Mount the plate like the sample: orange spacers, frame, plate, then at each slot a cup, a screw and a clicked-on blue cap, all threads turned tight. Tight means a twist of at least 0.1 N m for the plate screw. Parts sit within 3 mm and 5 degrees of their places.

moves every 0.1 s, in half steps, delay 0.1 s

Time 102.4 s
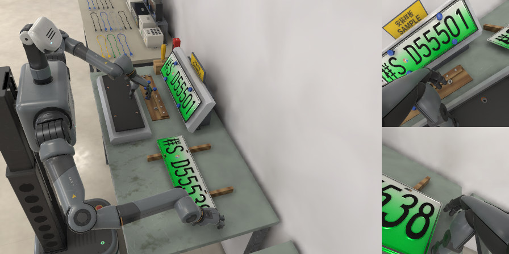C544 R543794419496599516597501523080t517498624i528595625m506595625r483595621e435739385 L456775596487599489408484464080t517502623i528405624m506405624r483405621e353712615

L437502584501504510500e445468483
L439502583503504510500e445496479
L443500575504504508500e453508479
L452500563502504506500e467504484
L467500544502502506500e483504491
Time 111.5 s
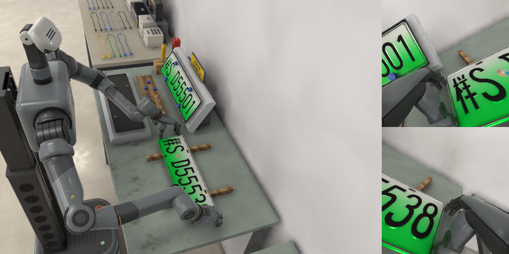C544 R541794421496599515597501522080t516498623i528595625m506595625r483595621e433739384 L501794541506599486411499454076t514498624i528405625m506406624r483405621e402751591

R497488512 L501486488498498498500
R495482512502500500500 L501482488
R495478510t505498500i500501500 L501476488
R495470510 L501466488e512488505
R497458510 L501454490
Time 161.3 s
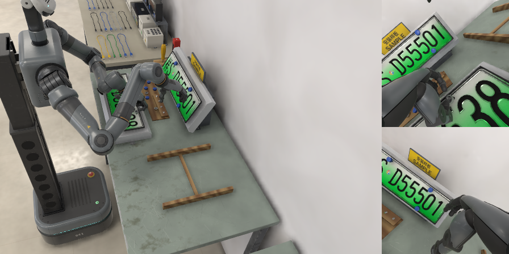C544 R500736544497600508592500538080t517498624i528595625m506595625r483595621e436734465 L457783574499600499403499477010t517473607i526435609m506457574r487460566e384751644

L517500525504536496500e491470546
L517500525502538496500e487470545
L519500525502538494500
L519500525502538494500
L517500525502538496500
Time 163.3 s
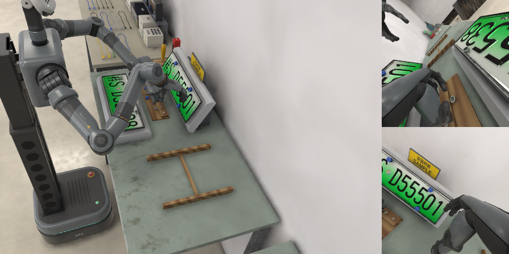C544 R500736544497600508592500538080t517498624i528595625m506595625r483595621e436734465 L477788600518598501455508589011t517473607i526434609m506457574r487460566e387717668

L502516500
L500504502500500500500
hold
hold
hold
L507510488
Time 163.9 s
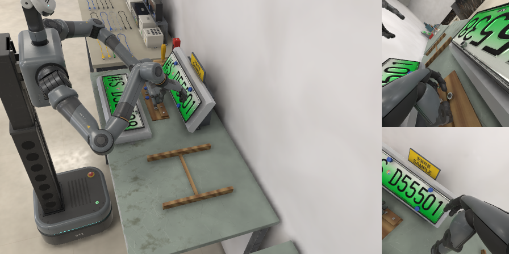C544 R500736544497600508592500538080t517498624i528595625m506595625r483595621e436734465 L478792601518598501456507590011t517473607i526434609m506457574r487460566e388719666

L515520481
L515524483
L511520489
L504518496e508502492
L502514500
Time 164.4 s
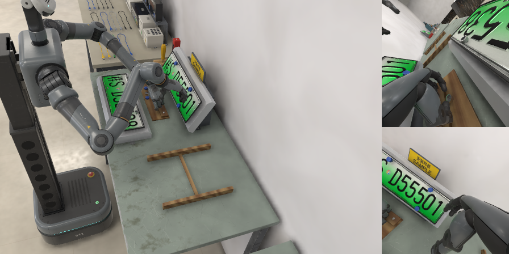C544 R500736544497600508592500538080t517498624i528595625m506595625r483595621e436734465 L481797598518598501456507590011t517473607i526434609m506457574r487460566e391722663

hold
L500502500
Lt501498500i500503500
Lt500496500i499505500
hold
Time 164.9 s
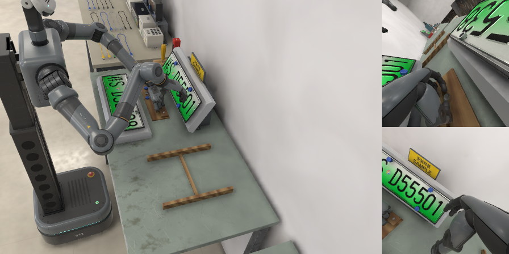C544 R500736544497600508592500538080t517498624i528595625m506595625r483595621e436734465 L481799598518598501456507590011t517473607i526435609m506457574r487460566e392722662

Lt500497500i500505500
Li499504500
Lt500502500i500501500
Lt501500499i500501499
Lt501498499i500502498m500500497r500500497
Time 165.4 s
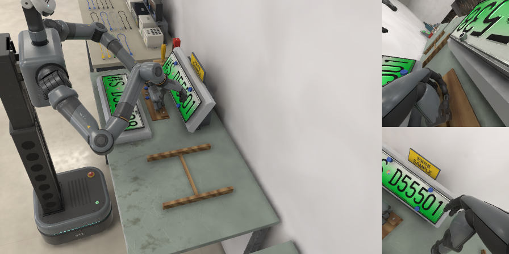C544 R500736544497600508592500538080t517498624i528595625m506595625r483595621e436734465 L481798598518598501456508590005t517470607i525441609m506457574r487460566e392722662

Lt501497499i500504498
Lm500500497r500500497
Lt500497499m500500497r500500497
Lm500500497r500500497
Lm500500497r500500497
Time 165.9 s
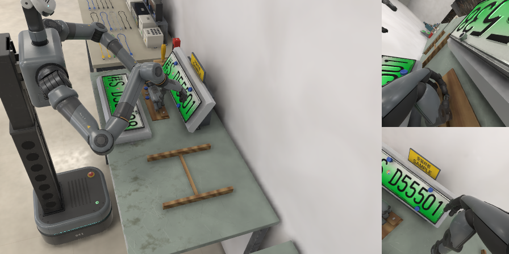C544 R500736544497600508592500538080t517498624i528595625m506595625r483595621e436734465 L481799598518598501456507590004t517470607i525441608m506456571r487460563e392722662

Lm500500497r500499497
L498492500
L496482500
L494472498t501496499i500504499m500499498r500499499
L492464498
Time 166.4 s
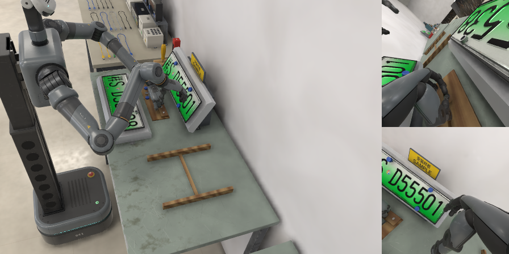C544 R500736544497600508592500538080t517498624i528595625m506595625r483595621e436734465 L481796598518598501456507590004t517470607i525441608m506456567r487459559e391722663

L488450495
L484440493
L471434482500506500500
L454434471500514500500
L436456458500524502500
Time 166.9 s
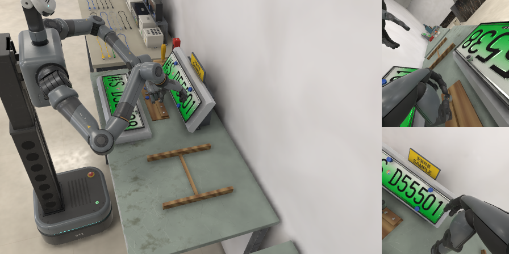C544 R500736544497600508592500538080t517498624i528595625m506595625r483595621e436734465 L475781595519598500459508591005t517470608i525442609m506455565r487458558e388716667

L425482447500532502500e491484510
L419498443500534500500e494492506
L419500441500534500500
L417502441498536502500
L419500441498536502500
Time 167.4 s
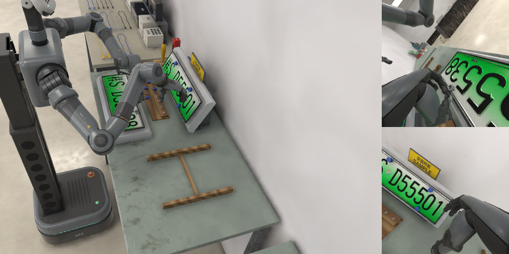C544 R500736544497600508592500538080t517498624i528595625m506595625r483595621e436734465 L457777582518598496484507598005t517470608i525442609m506455565r487458558e386712670

L419500441500534502500
L421500443500534502500
L431500450500530500500e515504489
L442500458500524500500e517498489
L460500472500516500500
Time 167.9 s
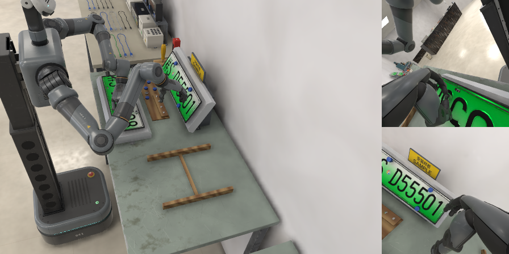C544 R500736544497600508592500538080t517498624i528595625m506595625r483595621e436734465 L434777565516598490518507598005t517470608i525442609m506455565r487458558e388714668

L477500483500510502500
L490500493
L498498498
hold
L500500500
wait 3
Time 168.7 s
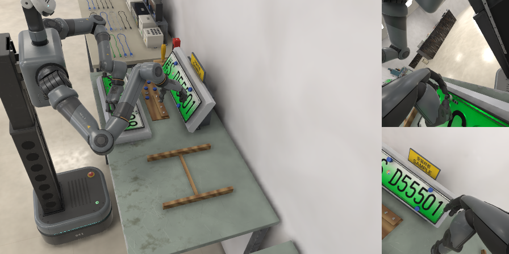C544 R500736544497600508592500538080t517498624i528595625m506595625r483595621e436734465 L430777562514598489524507597005t517470608i525442609m506455565r487458558e390714666

L502512498500500502500
L504524496502500504500
L504526496504500504500
L504520496
L500514498
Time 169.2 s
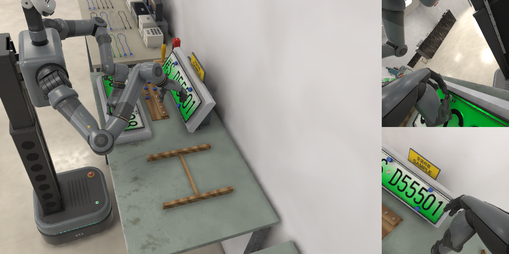C544 R500736544497600508592500538080t517498624i528595625m506595625r483595621e436734465 L430781562512599490524507597005t517470608i525442609m506455565r487458558e391716665

L498510500
L500508500
L500508500
hold
hold
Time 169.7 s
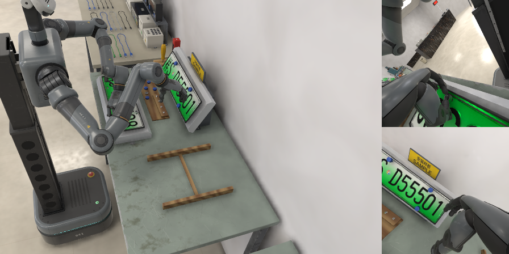C544 R500736544497600508592500538080t517498624i528595625m506595625r483595621e436734465 L430784561512599491524506597005t517470607i525442609m506455565r487458558e392717664

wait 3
L500502500500500502500t501498499i500502499
Lt500501500i500501500
Li500499500
Lt500502500i500498500
Lt500503500i500497500
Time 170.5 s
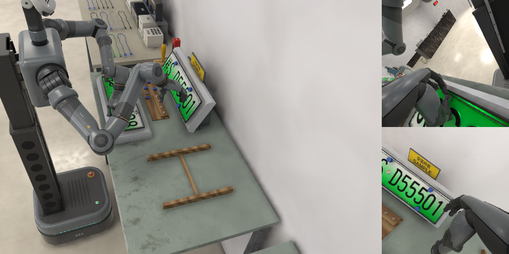C544 R500736544497600508592500538080t517498624i528595625m506595625r483595621e436734465 L430784561511599491524506597005t517471607i525442609m506455565r487458558e392718664

Lt500503500i500496500
Lt500501500i500495500m500501504r500501504
Lt500499500m500501507r500501505
Lm500501507r500501506
Lm500500505r500501505
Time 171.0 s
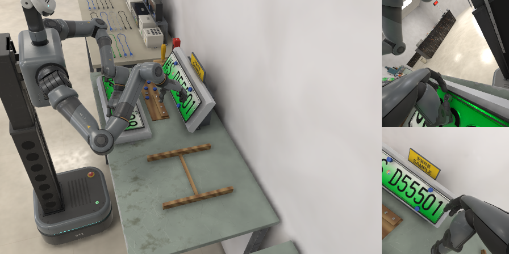C544 R500736544497600508592500538080t517498624i528595625m506595625r483595621e436734465 L430785561511599491524507597011t517473607i526436609m506456569r487459561e392718664

Lm500500503
Lr500500502
hold
L502494506
L507486514
L518486533502500502500t500501500i500499500m500500501
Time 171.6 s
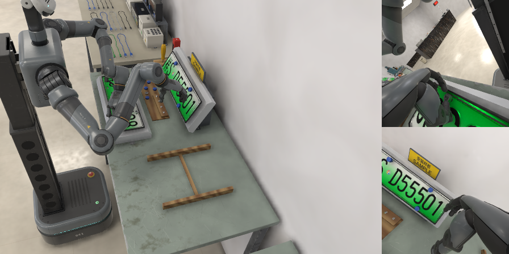C544 R500736544497600508592500538080t517498624i528595625m506595625r483595621e436734465 L431784562511599491523507597010t517473607i526435609m506457574r487460566e391717664

L530494562
L543498583502498504500
L547502591502498506500
L549502593504498506500
L549500593504498506500
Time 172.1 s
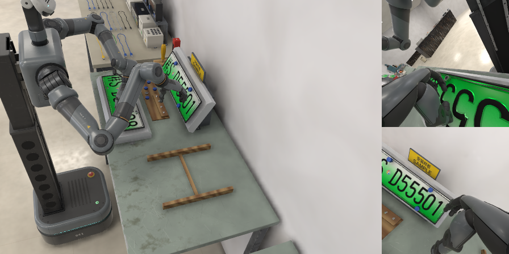C544 R500736544497600508592500538080t517498624i528595625m506595625r483595621e436734464 L439782579508599492523506597011t517474607i526434609m506457575r487460566e386714669

L551500593504498504500e496486506
L549502593504498504500
L548502595504498506500
L549500593504498506500
L549502593504498504500
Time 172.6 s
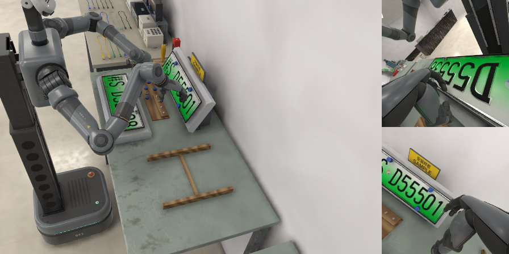C544 R500736544497600508592500538080t517498624i528595625m506595625r483595621e436734464 L451782601504600494521505598011t517474607i526434609m506457575r487460566e385712670

L549504591504498504500
L541520579
L533540556502500502500e527514478
L518548531502500502500
L509536513
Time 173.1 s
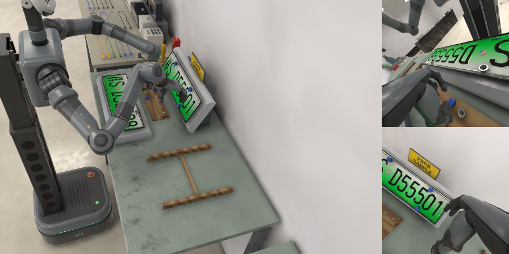C544 R500736544497600508592500538080t517498624i528595625m506595625r483595621e436734465 L464787626499600495519505598011t517474607i526434609m506457575r487460566e390715666

L502522502
hold
hold
hold
hold
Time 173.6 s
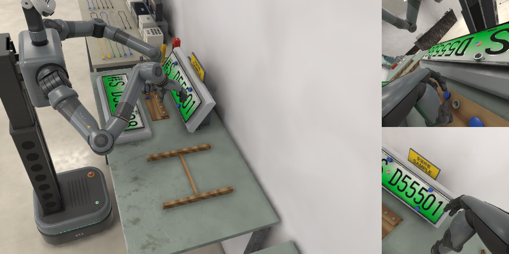C544 R500736544497600508592500538080t517498624i528595625m506595625r483595621e436734465 L465792627499600496519504598011t517474607i526434609m506457575r487460566e392717664

L500500500
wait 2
L495512510
L493522518
L495524516
L497520510
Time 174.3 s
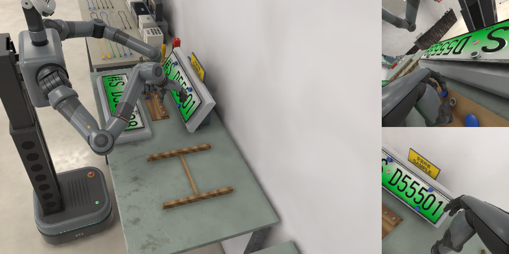C544 R500736544497600508592500538080t517498624i528595625m506595625r483595621e436734465 L464794629499600496519504598011t517474607i526434609m506457575r487460566e391718664

L500516504
L500514500
hold
hold
Lt501497500i500503500
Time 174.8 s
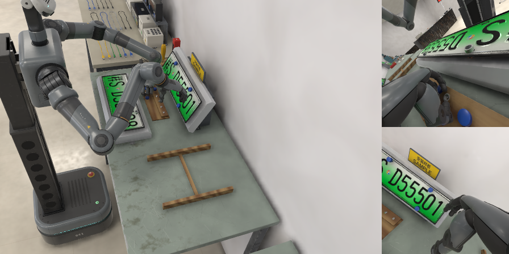C544 R500736544497600508592500538080t517498624i528595625m506595625r483595621e436734465 L464799630499600496519504598011t517474607i526434609m506457575r487460566e391720663

Lt501495500i500505500
L500500500t500496500i499505500
Lt500497500i500505500
Li500504500
Lt500503500i500501499
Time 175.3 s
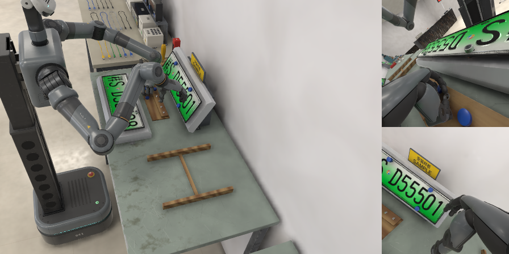C544 R500736544497600508592500538080t517498624i528595625m506595625r483595621e436734465 L464799630499600496519504598005t517469607i525439609m506457575r487460566e391720663

Lt501500499i500502498m500500498r500500499
Lt501498499i500503498m500500497r500500497
Li500503499m500500497
Lt500497499i500504499m500500497r500500497
Lm500500497r500500497
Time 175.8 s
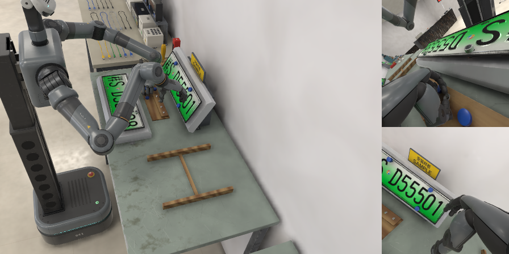C544 R500736544497600508592500538080t517498624i528595625m506595625r483595621e436734465 L464799630499600496519504598005t518470607i525441608m506457572r487460564e391720663

Lt500496499m500500497r500500497
Lm500500497r500500497
L500500500
L500492500m500500497r500499498
L500482500
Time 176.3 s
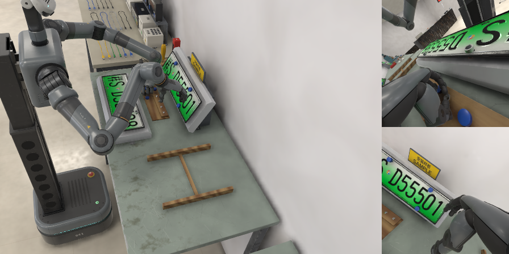C544 R500736544497600508592500538080t517498624i528595625m506595625r483595621e436734465 L464799630499600496519504598005t517470607i525441609m506457568r487459560e391720663

L498468500
L496458500e493474514
L496440500
L492428498
L462432492500504502500
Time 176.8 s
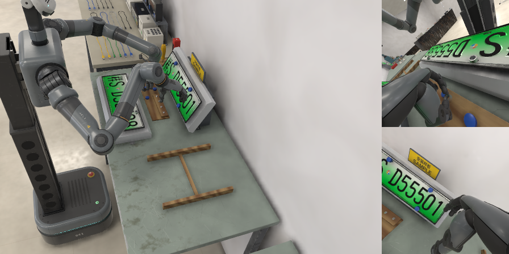C544 R500736544497600508592500538080t517498624i528595625m506595625r483595621e436734464 L463789630499600496519504598004t517470608i525442609m506457566r487459559e389715666

L431444488500508502500
L407470484500510502500e431470542
L397490482498512500500e432474536
L393500480498512502500e432476530
L395502480498512502500
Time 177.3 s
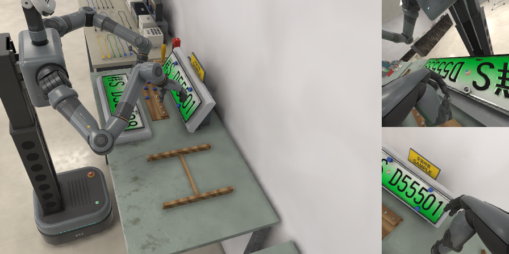C544 R500736544497600508592500538080t517498624i528595625m506595625r483595621e436734465 L445777627499600497526503596004t517470608i525442609m506457566r487459559e375707676

L395500480498512502500
L397500480498512500500
L407500482500512500500
L421500485500510502500
L444500491
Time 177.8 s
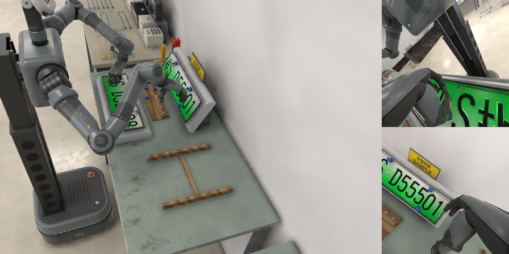C544 R500736544497600508592500538080t517498624i528595625m506595625r483595621e436734465 L417777622499600497537503593004t517470608i525442609m506457566r487459559e356701682

L466502494498504502500
L486500497
hold
L500500500
hold
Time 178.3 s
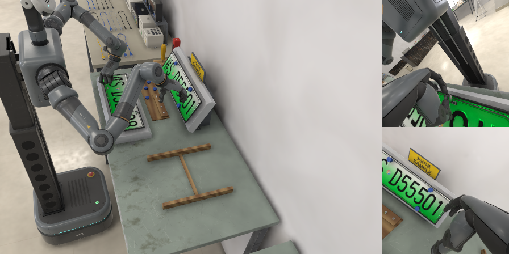C544 R500736544497600508592500538080t517498624i528595625m506595625r483595621e436734465 L409777621498600496540504592004t517470608i525442609m506457566r487459559e351699682

hold
L500512498502500496500
L500524498506500494500e504502500
L500524498506500494500
L502518498502500494500
L500514498
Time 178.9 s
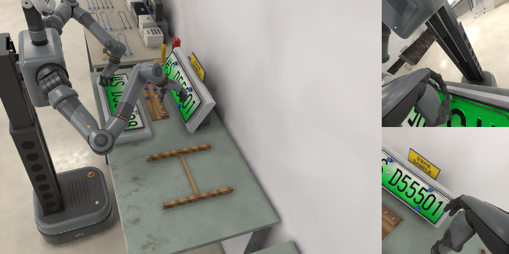C544 R500736544497600508592500538080t517498624i528595625m506595625r483595621e436734464 L409781621500600499540501592004t517470608i525442609m506457566r487459559e352699682

L500510500
L500508500i500505498m500499499r500499499
L500508500
hold
hold
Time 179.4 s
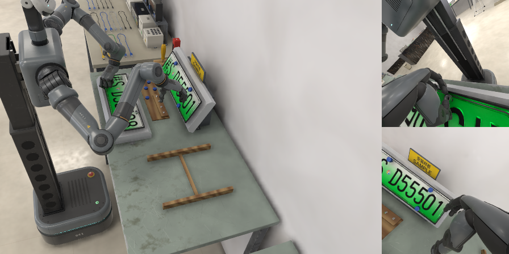C544 R500736544497600508592500538080t517498624i528595625m506595625r483595621e436734464 L409784620502600499540500592005t517470608i525442609m506456565r487458558e352701682

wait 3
Lt501498499i500502499
Lt500501500i500501500
Li500499500
Lt500502500i500498500
Lt500503500i500497500
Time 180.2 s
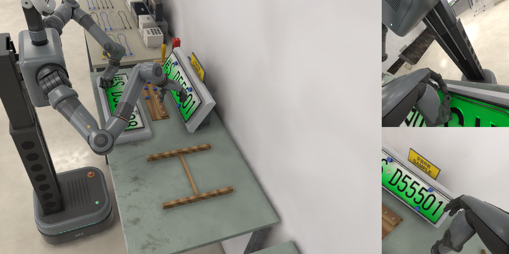C544 R500736544497600508592500538080t517498624i528595625m506595625r483595621e436734464 L409784620502600499540500592005t517471608i525442609m506456565r487458558e352701682

Lt500503500i501494500m500501503r500501503
Lt501500500m500500506r500501505
Lt500499500m500500506r500501505
Lm500500506r500501505
Lm500500504r500501504
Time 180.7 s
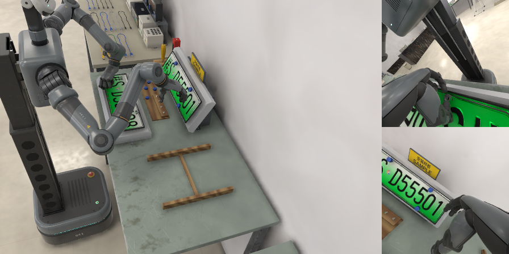C544 R500736544497600508592500538080t517498624i528595625m506595625r483595621e436734464 L409784620502600499540500592011t517473608i526436609m506456569r487459561e352701682

Lm500500503
L500500500502500500500r500500502
hold
hold
L510490501498498498500
